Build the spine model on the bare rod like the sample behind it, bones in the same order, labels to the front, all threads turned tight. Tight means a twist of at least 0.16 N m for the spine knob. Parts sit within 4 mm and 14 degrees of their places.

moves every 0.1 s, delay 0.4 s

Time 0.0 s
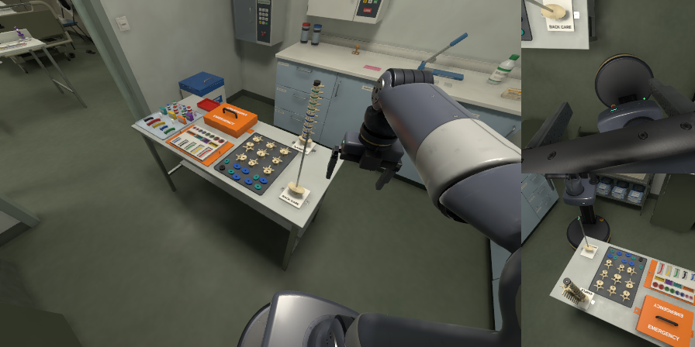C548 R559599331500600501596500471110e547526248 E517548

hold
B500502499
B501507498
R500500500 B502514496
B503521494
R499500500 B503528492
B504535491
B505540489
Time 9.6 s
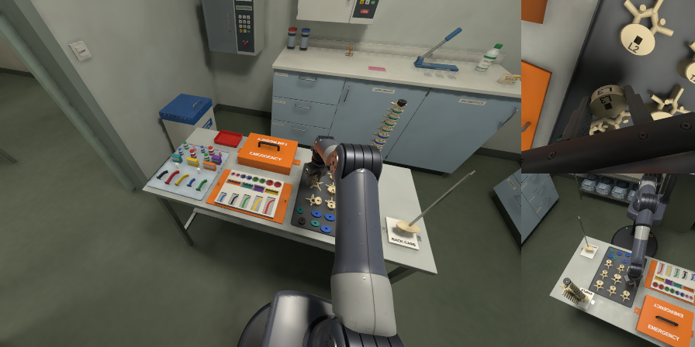C548 R561687402500600500587500549045e553583331 E517548

R501499499500451500500
R500499499500451500500
R500499499500451500500
R500499499501451501500
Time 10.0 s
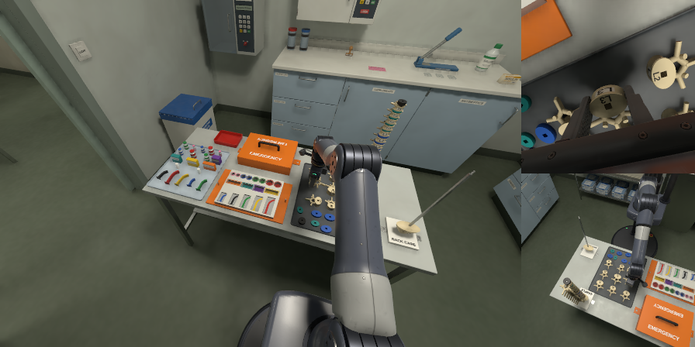C548 R561687402500600500531500595045e553583331 E517548

R500499499501451501500
R501499499500453500500
R501499499500463500500
R500500499500476500500
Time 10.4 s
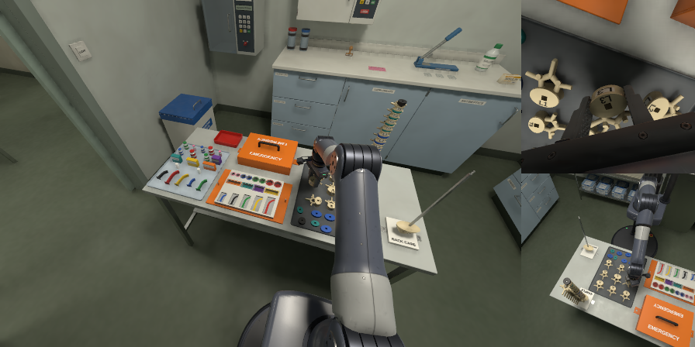C548 R561687402500600500460500592045e553583331 E517548

R500507499500488500500
R500514499
R500516499
R500514500501500500500
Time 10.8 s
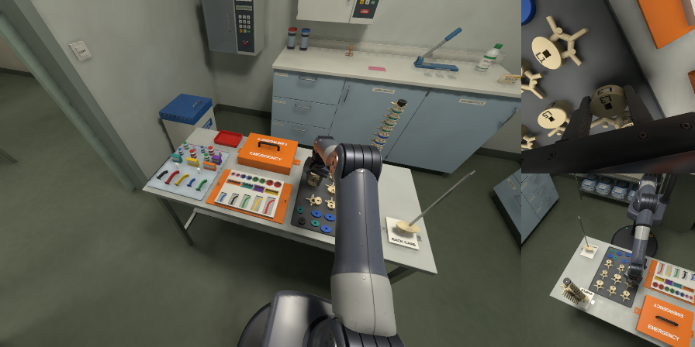C548 R561687402500600500412500548045e553583331 E517548

R500510499
R501504499500500500513
R501501499
hold
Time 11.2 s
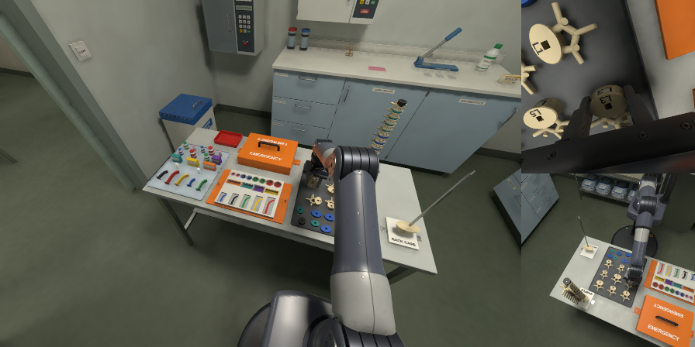C548 R561692402500600500407500538045e553586332 E517548

hold
hold
hold
R500498499
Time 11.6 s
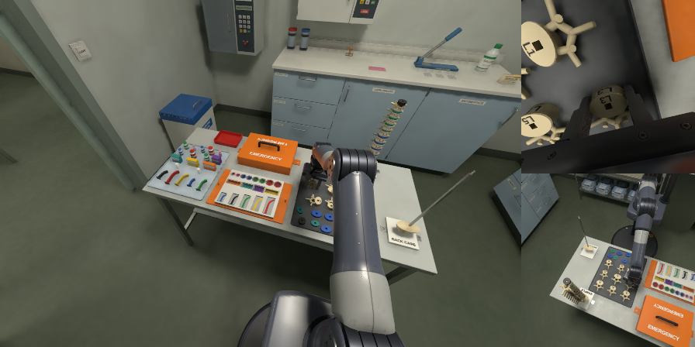C548 R561695402500600500407500538045e553588333 E517548

R500493499
R500487499
R500481499
R500477498500501500496
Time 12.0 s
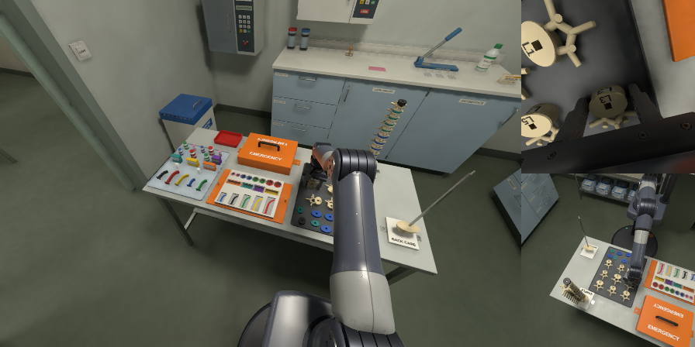C548 R561695402500600500407500538058e553588333 E517548

R499475493500508500500
R497473488500515500500
R494467481500519500500
R493462475500520500500
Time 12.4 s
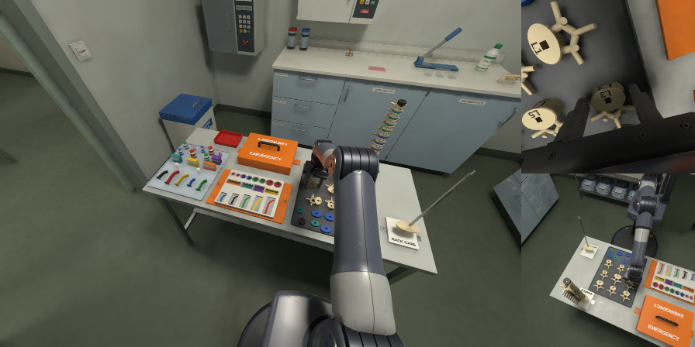C548 R561691402500600500407500538058e553585332 E517548

R492460473500519500500
R492460473500519500500
R492460473500519500500
R493460473499519500500
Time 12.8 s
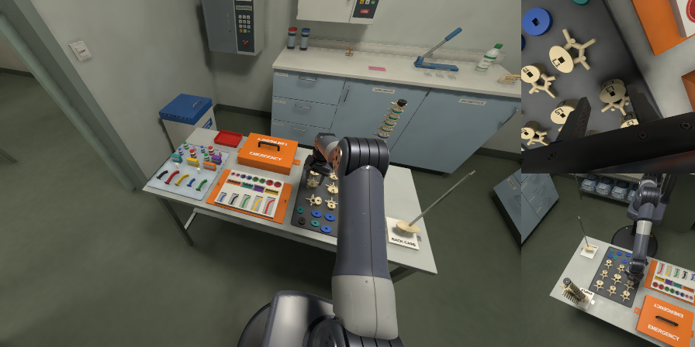C548 R559679397500600500416500555054e551574326 E517548

R493460473499519500500
R492460473500519500500
R492460472500519500500
R492460472499519500500
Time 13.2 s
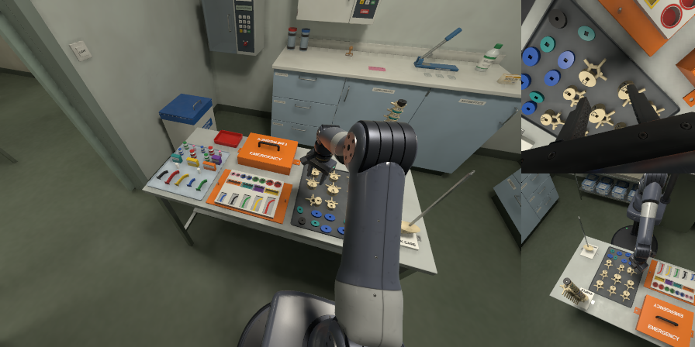C548 R556662386500600501436499576054e549556315 E517548

R492460473499519500500
R492460473500519500500
R492460473500520500500
R492460473499520501500
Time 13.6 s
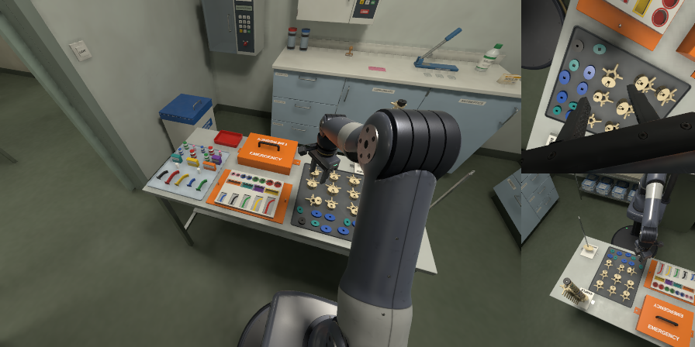C548 R552644375500600501460499592054e547543301 E517548

R493460473499519501500
R493462474500519500500
R494469478500519500500
R496478484499521500500
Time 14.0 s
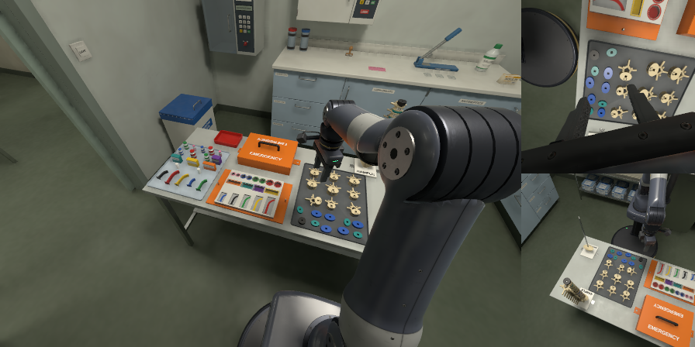C548 R548627364500600501489499599054e544534286 E517548

R498488492499531500500
R500495497499542500500
R501500499499547500500
R501501500500548500500
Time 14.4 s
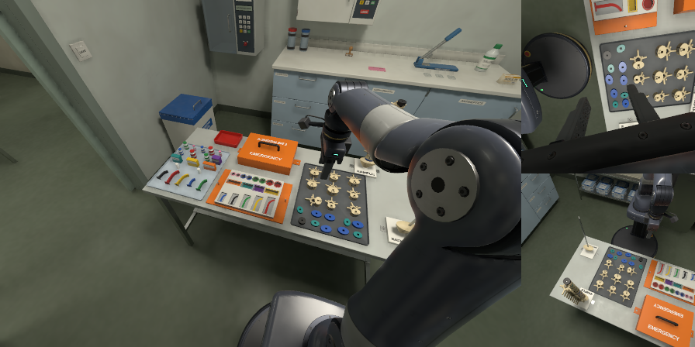C548 R545612353500600501518499598054e543529271 E517548

R500500500500548499500
R500499500500548500500
R500500500500548500500
R501500499500547500500
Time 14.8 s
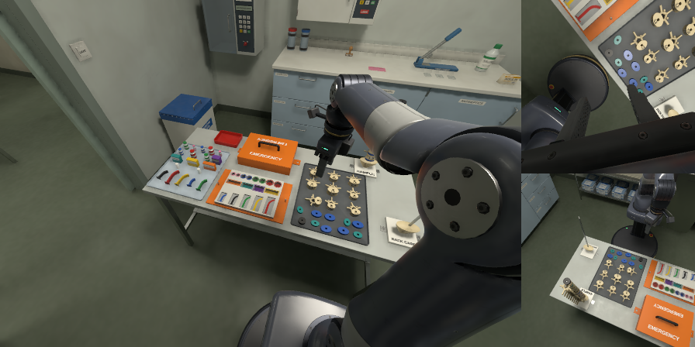C548 R545609351500600500568500573054e543528269 E517548

R501500499500537500500
R501499499500525500500
R500499499500513500500
hold
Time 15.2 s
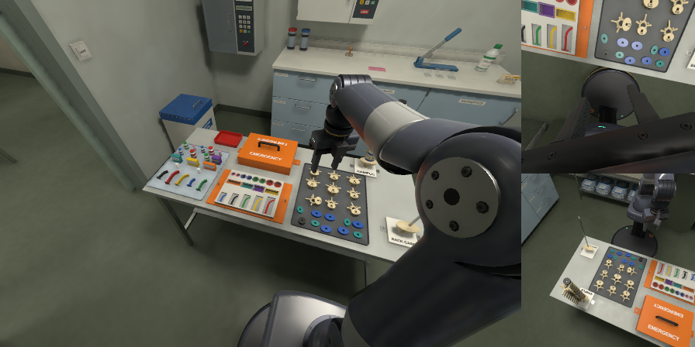C548 R545609351500600500599500510054e543528269 E517548

hold
hold
B500497500
B500486500
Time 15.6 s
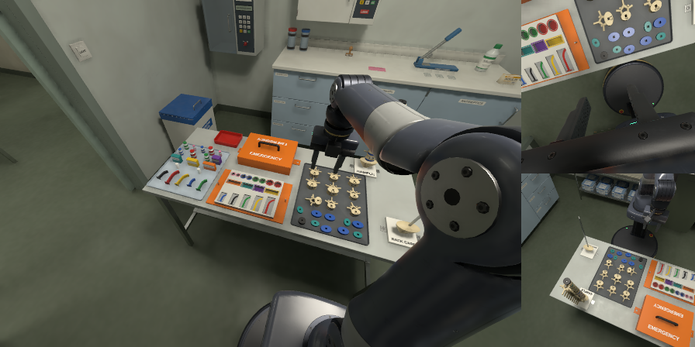C548 R545609351500600500595500470054e543528269 E517548

B500471500
B499456500
B499447500
B499443500
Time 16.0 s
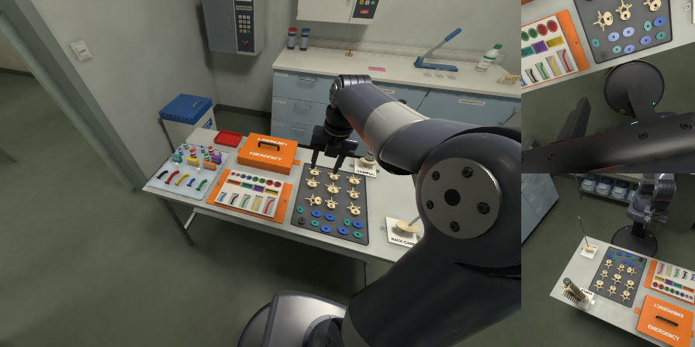C548 R546609351500600500595500470054e545528268 E517548

B499445500
B499452500
B499462501
B500475501
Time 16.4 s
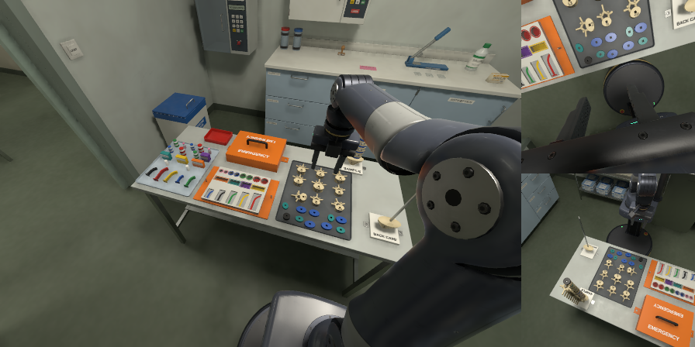C548 R550607351500600500595500470054e545527270 E517548

hold
hold
hold
hold
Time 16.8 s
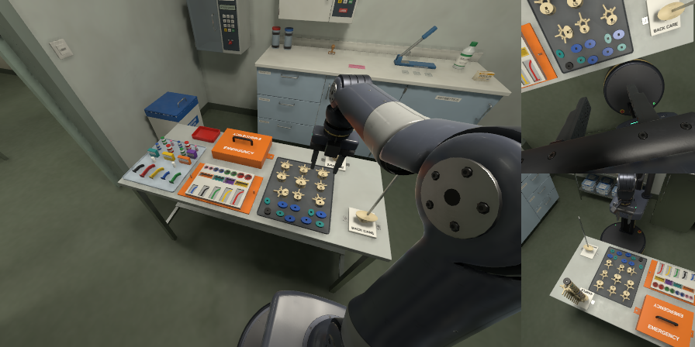C548 R548608353499600500595501470054e544528271 E517548

hold
E497498
E478488
E448472
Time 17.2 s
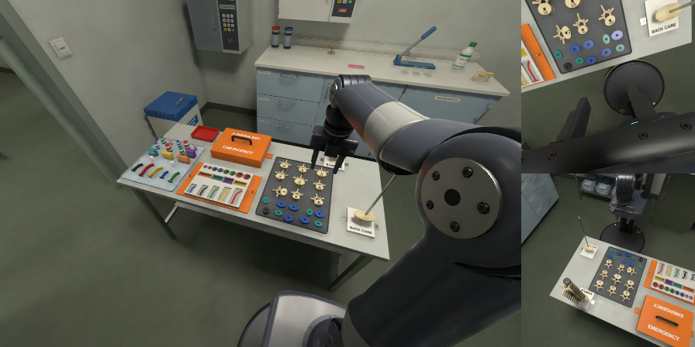C548 R547608353500600500595500470054e546527271 E517548

E418456
E402448
E407450
E434464
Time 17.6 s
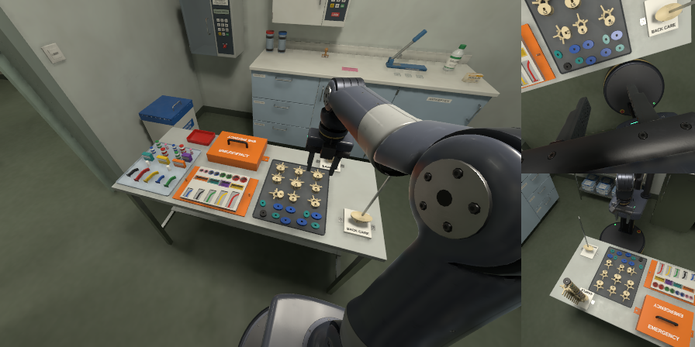C548 R544608355500600500596500472054e544528273 E514547

hold
hold
hold
hold
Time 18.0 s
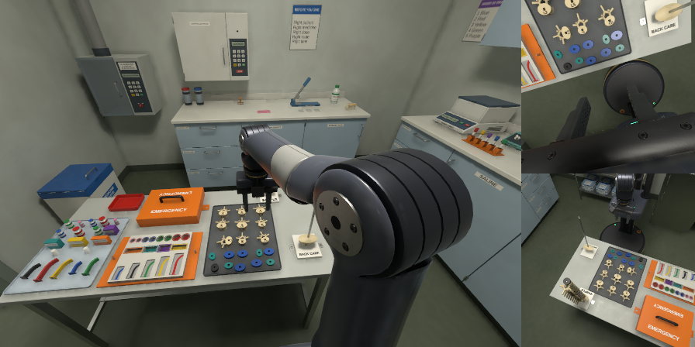C536 R497614359500600500600500509054e527534282 E492535

hold
hold
hold
R501501500
R501504500e500505500
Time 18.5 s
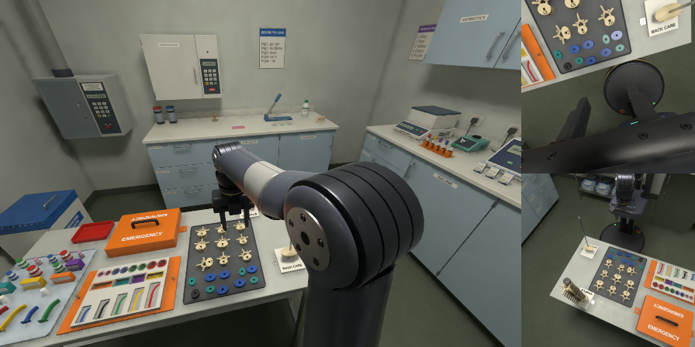C532 R480611358500600500598500521054e520531286 E488532

R501509499e500510500
R501513499e500515499
R500517499e500518500
R500521500e500521501
R501525500e499522501
R501526500e500522501
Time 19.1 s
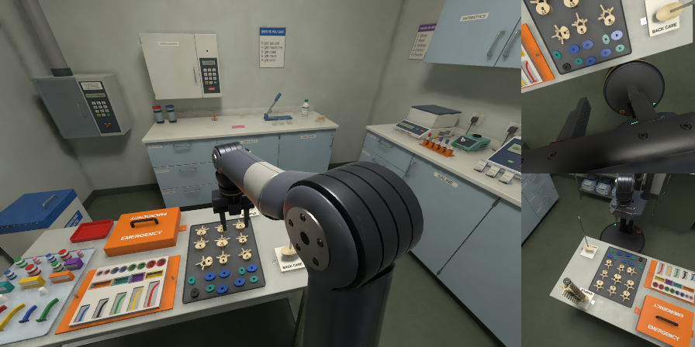C532 R479615360500600500598500521054e519534288 E488532

R501524499e500521500
R501521499e500521500
R501520500e500521500
R501520500e500521500
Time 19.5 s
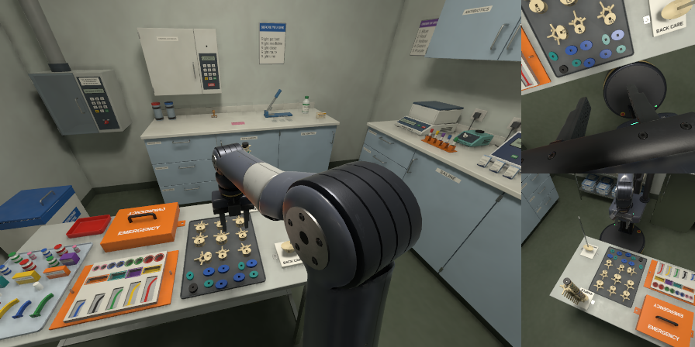C531 R480616358500600500598500521054e519533286 E488532

R501519500e500521500
R501520500e500521500
R501519500e500521500
R500521499e500521500
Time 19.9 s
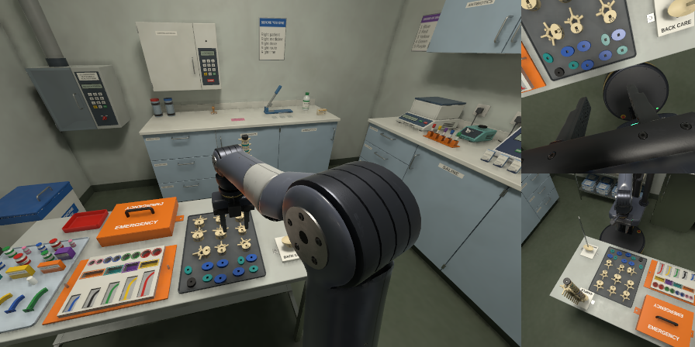C533 R481620355500600500598500522054e521538284 E488532

R500520499e500520500
R501521499e500520500
R501519500e500520500
R501519500e500521500
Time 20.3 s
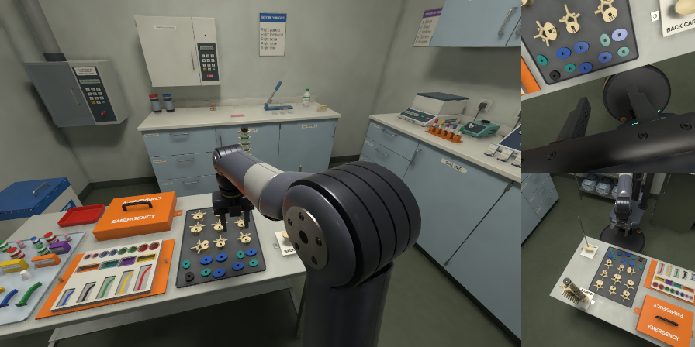C532 R476617355500600500598500521054e515534283 E488532

R501519500e500521500
R501521500e500521500
R500520500e500521500
R500520499e500521500
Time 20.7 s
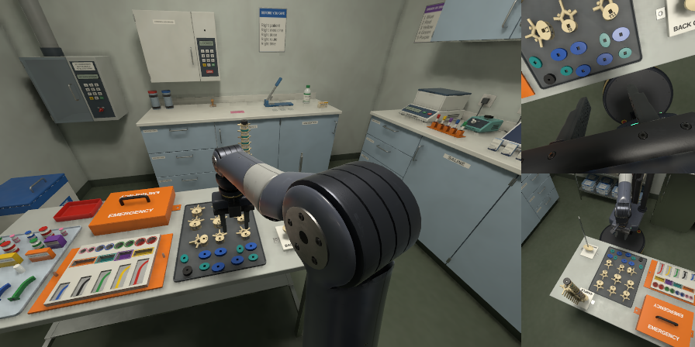C532 R481619356500600500598500521054e520537284 E488532

R501520499e500520500
R501520500e500520500
R501519500e500521500
R501520500e500521500
